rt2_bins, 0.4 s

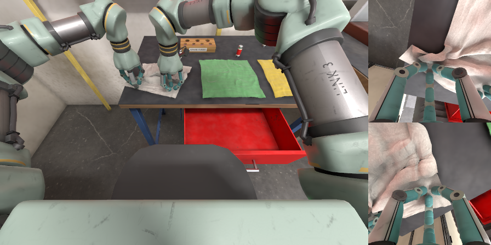R 551 50 815, 1 1 -100, -95 -32 -1, 11, tips 0 -15 146, 11 6 146, -13 5 146. L 572 212 816, 1 0 -100, 74 -67 1, 12, tips 0 14 146, 14 -6 147, -11 -6 146. Base. Head 0 55. Camera 112 -2 1188, 56 0 -83, 0 -100 0

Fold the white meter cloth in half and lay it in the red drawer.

0 120 124 128 129 127 135 233 128 129 128 128 128 128 128 129 129 115 124 128 129 129 135 232 128 128 128 128 127 128 128 128 128 128 128 128 128 128
